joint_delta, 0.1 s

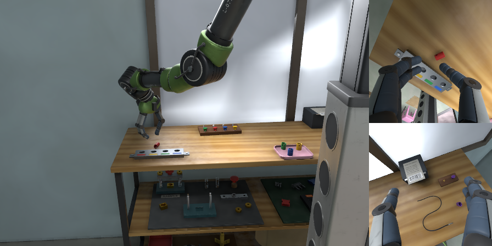R joints 2 -3 106 43 -64 70, 605 -174 203, 71 -6 -71, -9 -100 0, 126, tips 0 -75 146, 12 74 147, -12 74 147. L joints 58 24 60 37 -92 78, 403 626 72, -3 1 -100, 74 -67 -3, 35, tips 0 27 145, 12 -26 146, -12 -25 146. Torso joints 736. Base. Camera -615 285 494, 92 18 -34, 18 -98 -3

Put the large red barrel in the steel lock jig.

L490480521526576593501t500500500i500500500m500500500 B500500500
